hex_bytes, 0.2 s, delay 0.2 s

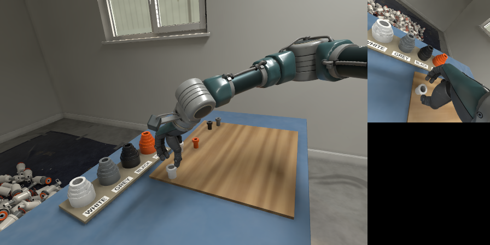R -67 333 510, 0 100 1, -66 0 75, 40, tips 15 19 124, 24 75 126, 6 75 125, -10 40 66, -21 39 60. Base. Camera 406, -3 40 92, 100 9 0

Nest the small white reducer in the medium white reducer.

8028048908008008009C97FF8298008007D98008017EC800800800800800800800800800800
